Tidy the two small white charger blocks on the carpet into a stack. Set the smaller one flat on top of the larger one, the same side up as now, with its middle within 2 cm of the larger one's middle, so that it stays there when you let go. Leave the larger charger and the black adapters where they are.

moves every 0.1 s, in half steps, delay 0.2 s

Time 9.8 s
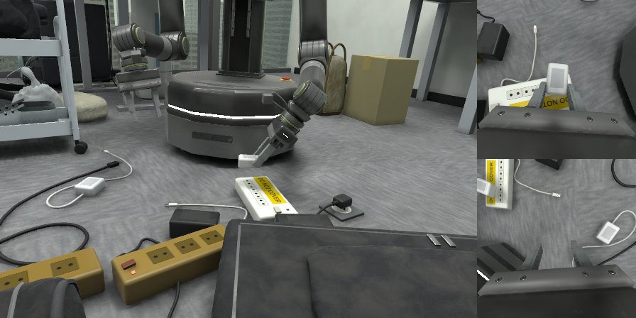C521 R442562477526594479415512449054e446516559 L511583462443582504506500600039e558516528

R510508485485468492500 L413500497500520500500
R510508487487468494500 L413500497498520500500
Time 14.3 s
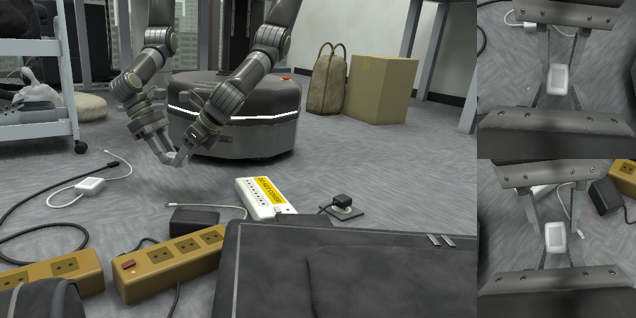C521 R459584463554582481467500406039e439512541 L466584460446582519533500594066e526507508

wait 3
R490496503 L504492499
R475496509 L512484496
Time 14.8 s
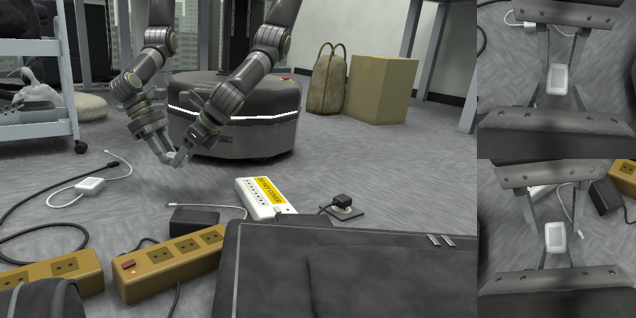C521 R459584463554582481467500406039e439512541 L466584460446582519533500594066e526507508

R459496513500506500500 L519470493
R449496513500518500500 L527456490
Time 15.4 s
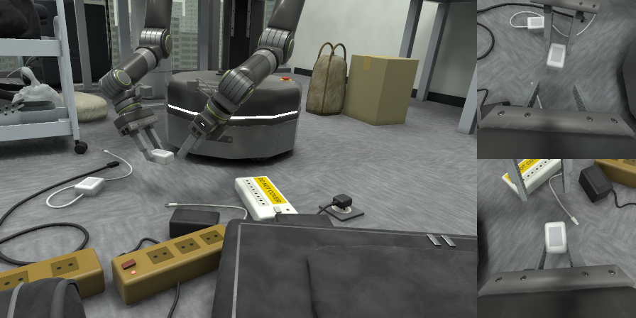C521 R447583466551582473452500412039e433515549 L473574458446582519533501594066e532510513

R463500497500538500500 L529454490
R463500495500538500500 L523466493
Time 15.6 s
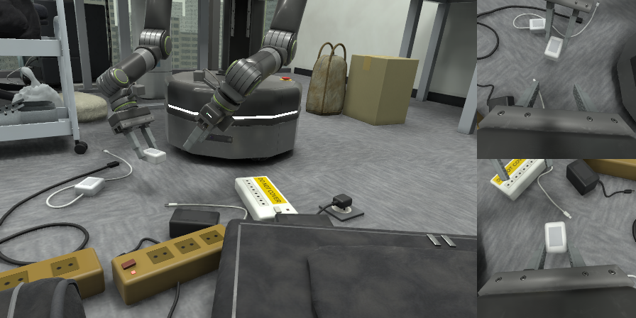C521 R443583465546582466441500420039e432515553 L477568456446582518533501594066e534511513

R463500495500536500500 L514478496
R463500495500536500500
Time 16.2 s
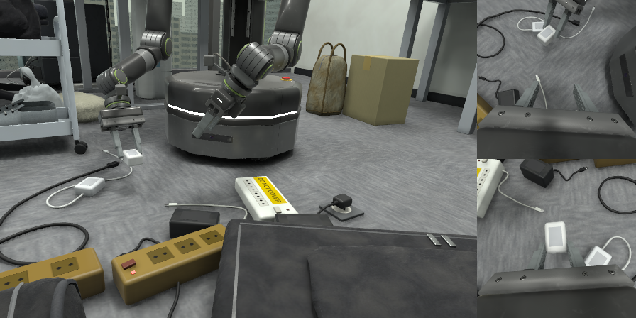C521 R430584464528582450413500451039e432516559 L481561455446582519533500594066e536511513

R463500495500536500500
R461500495500536500500
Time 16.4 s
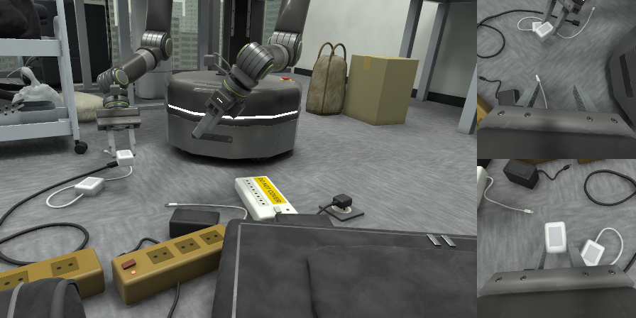C521 R426584463521582447407500464039e432517560 L481561455446582519533500594066e536511513

R461500497498536500500
R461500497498536500500
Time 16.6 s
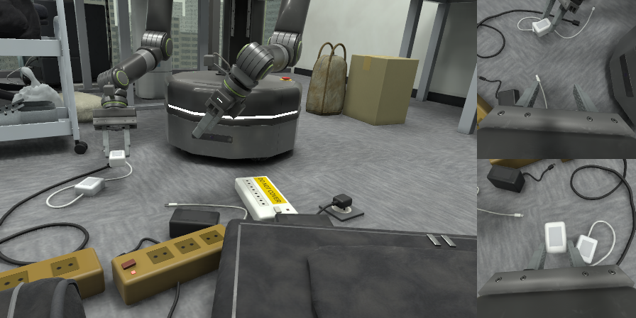C521 R422584462513582444403500477039e432517560 L481561455446582519533500594066e536511513

R461504497500536502500
R457508497500534502500
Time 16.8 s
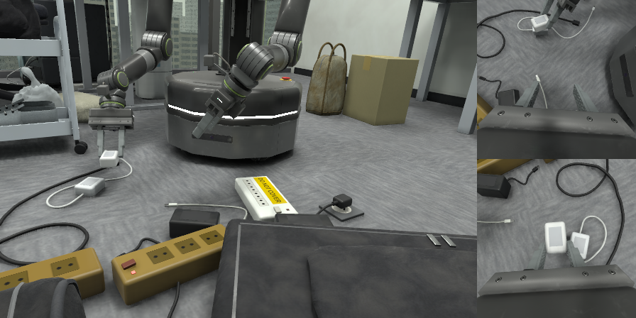C521 R418584462506582443400500491039e432517561 L481561455446582519533500594066e536511513

R458514499500528500500
R464522503500516500500
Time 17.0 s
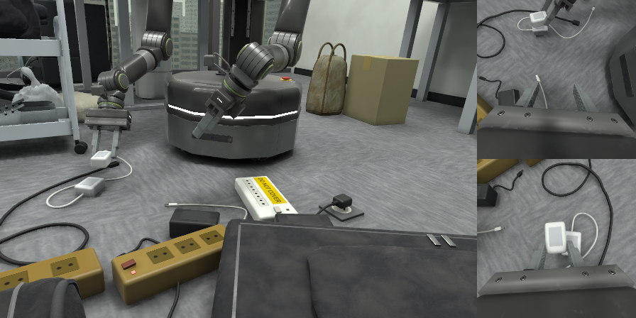C521 R413585461497582443400500504039e432516560 L481561455446582519533500594066e536511513

R476520503500506500500
hold
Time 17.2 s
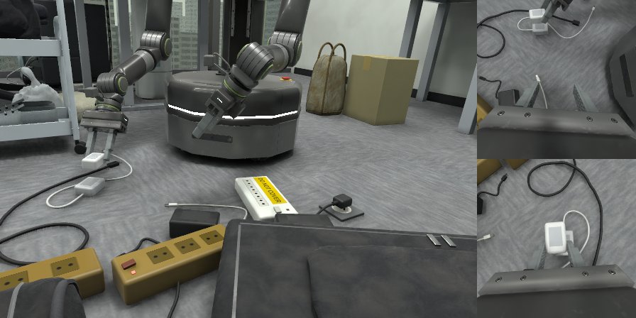C521 R408588462492582443401500514039e430516558 L481561455446582519533500594066e536511513

hold
hold
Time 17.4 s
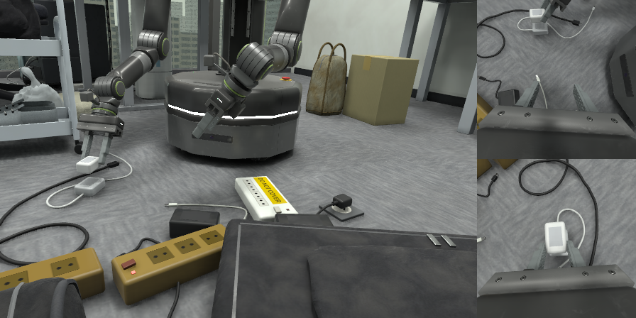C521 R407590462492582443401500515039e429516558 L481561455446582519533500594066e536511513

hold
R500512500
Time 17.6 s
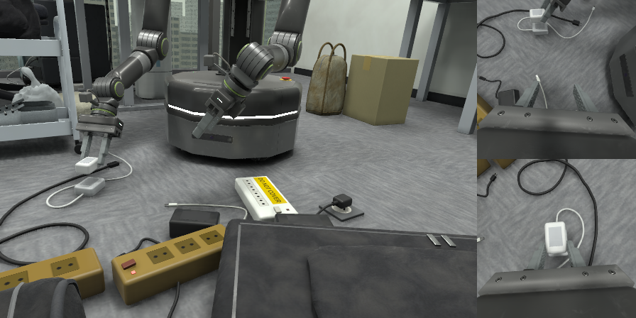C521 R407589462492582443401500515039e429516558 L481561455446582519533500594066e536511513

R498526500
R498530498
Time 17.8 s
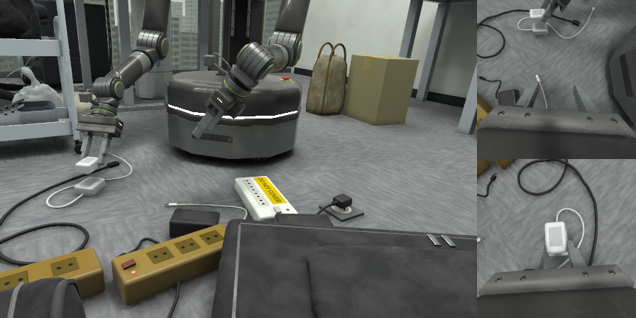C521 R407591462492582443401500515039e429516557 L481561455446582519533500594066e536511513

R498530498
R498526500
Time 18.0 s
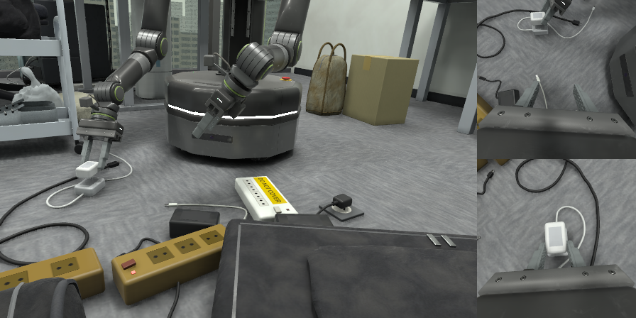C521 R406594461492582443401500515039e428515555 L481561455446582519533500594066e536511513

R500516500
R500508502
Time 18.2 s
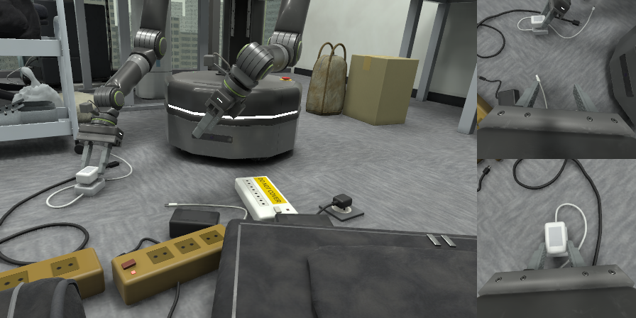C521 R406598461492582443401500515039e427515553 L481561455446582519533500594066e536511513

hold
hold
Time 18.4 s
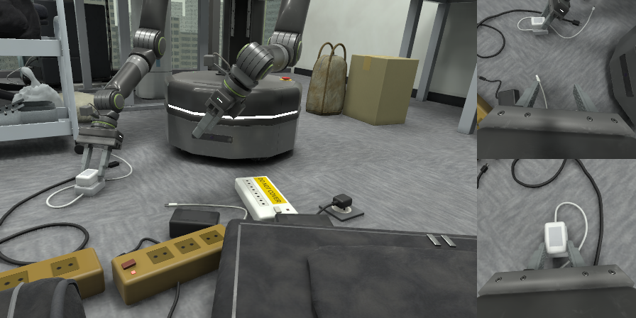C521 R406598461491581443401500515039e427515553 L481561455446582519533500594066e536511513

R500498500500500500500
hold
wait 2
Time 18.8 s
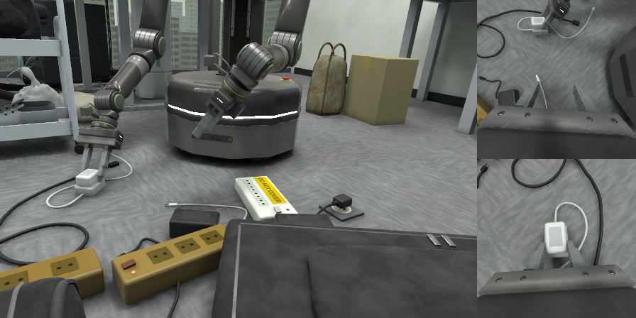C521 R406598461491582443401500515039e427515553 L481561455446582519533500594066e536511513

R500500500500500500523
hold
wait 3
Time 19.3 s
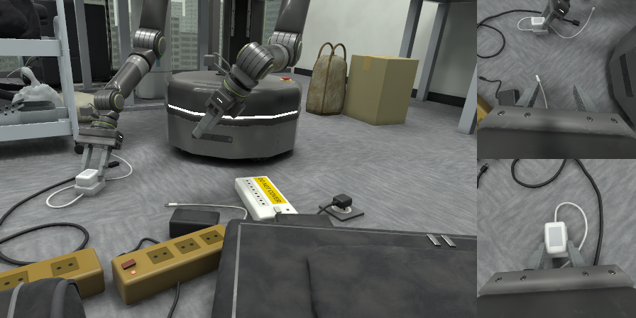C521 R406598461491582443401500515040e427515552 L481561455446582519533500594066e536511513

R500496500
hold
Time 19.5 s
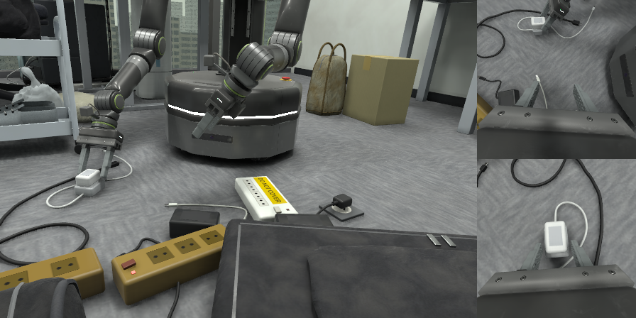C521 R406598461491582443401500515062e427515552 L481561455446582519533500594066e536511513

R501490508
R502482516
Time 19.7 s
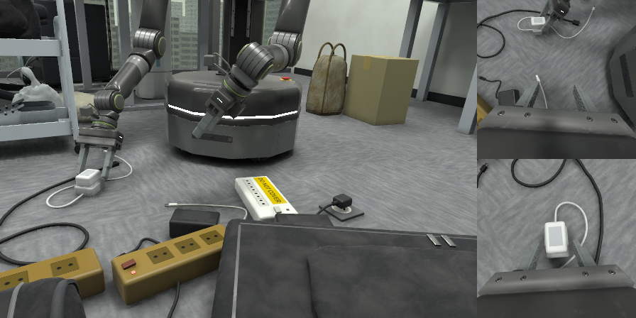C521 R406598461491582443401500515062e427515553 L481561455446582519533500594066e536511513

R506466529
R507446537
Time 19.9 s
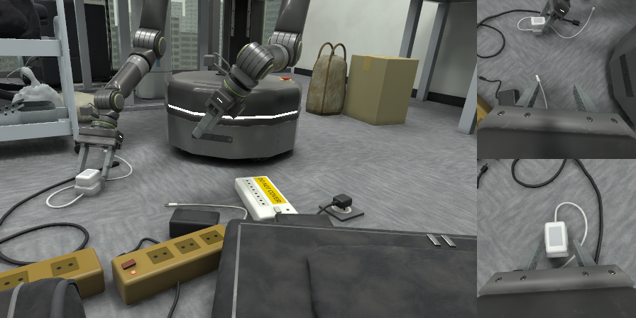C521 R406597462491582443401500515062e428516556 L481561455446582519533500594066e536511513

R508438543
R507438541
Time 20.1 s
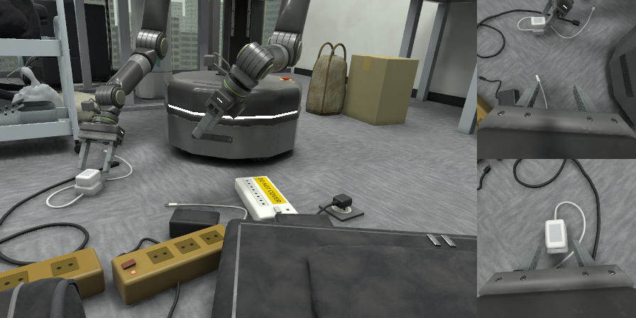C521 R407593466491582443401500515062e430517563 L481561455446582519533500594066e536511513

R506450533
R503464524
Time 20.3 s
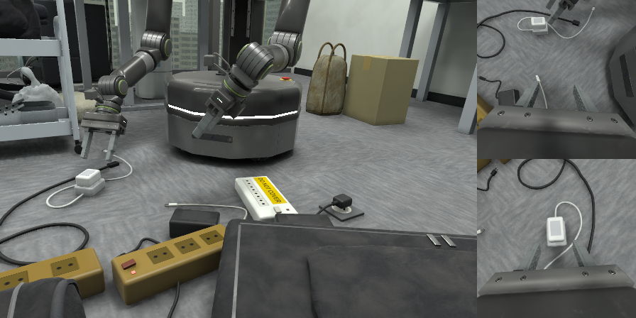C521 R408586471491582443401500515062e432517570 L481561455446582519533500594066e536511513

R502480512
hold
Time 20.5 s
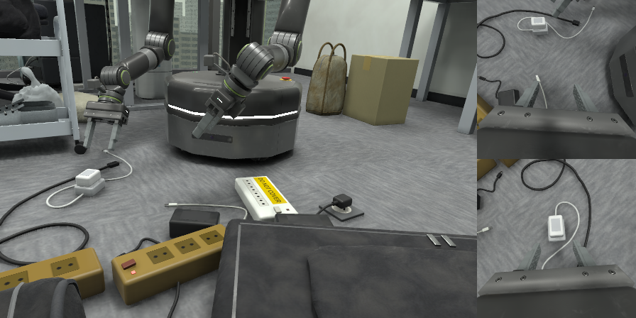C521 R408581474491582443401500515062e433517574 L481561455446582519533500594066e536511513

hold
hold
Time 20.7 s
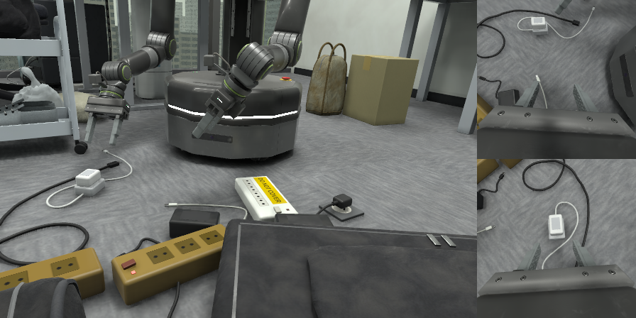C521 R408579475491582443401500515062e433517574 L481561455446582519533500594066e536511513

hold
hold
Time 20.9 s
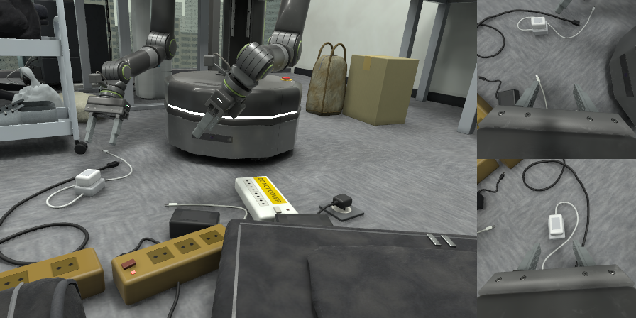C521 R408579475491582443401500515062e433517574 L481561455446582519533500594066e536511513

hold
hold
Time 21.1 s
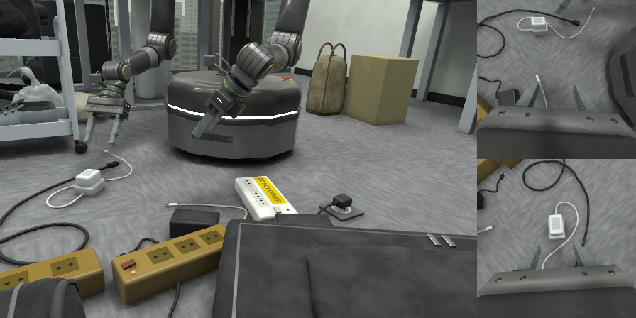C521 R408579475491582443401500515062e433517574 L481561455446582519533500594066e536511513

hold
hold
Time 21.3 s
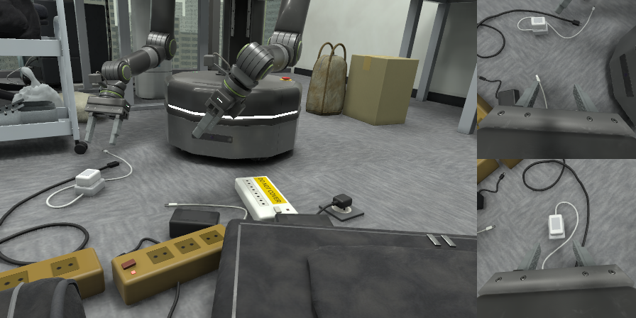C521 R408579475491582443401500515062e433517574 L481561455446582519533500594066e536511513

hold
hold
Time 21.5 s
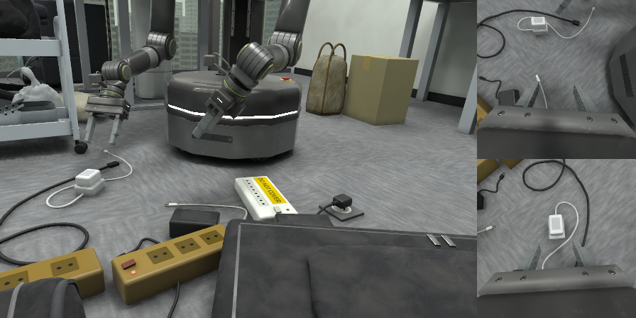C521 R408579475491582443401500515062e433517574 L481561455446582519533500594066e536511513

done
